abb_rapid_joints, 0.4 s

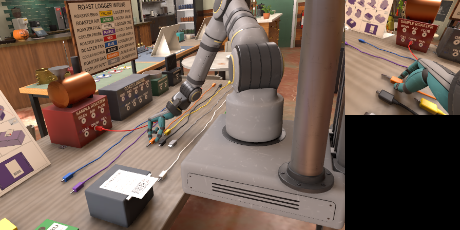R joints 66 55 25 110 -117 -33 82, 427 -121 13, -1 57 -82, 100 1 0, 4, tips 13 26 105, 13 49 107, 5 36 63. Torso joints 582. Base. Camera -48 617 448, 43 -82 -37, -90 -44 -8
MoveAbsJ [66.1,55.1,25.1,110.4,-117.2,-32.9,81.7], vmax, fine, tool0;
g_MoveTo 4.4;
Set_thumb [12.6,25.8,104.8];
Set_index [13.1,49.4,106.7];
Set_middle [5.5,36.3,62.6];
Set_torso [582.4];
Set_base [0.0,0.0,0.0];

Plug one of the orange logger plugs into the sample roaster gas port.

MoveAbsJ [65.8,49.5,25.2,113.0,-117.2,-34.5,84.9], vmax, fine, tool0;
g_MoveTo 0.0;
Set_thumb [14.4,40.1,99.8];
Set_index [16.2,34.4,100.0];
Set_middle [5.5,36.2,59.6];
Set_base [0.1,0.1,0.0];
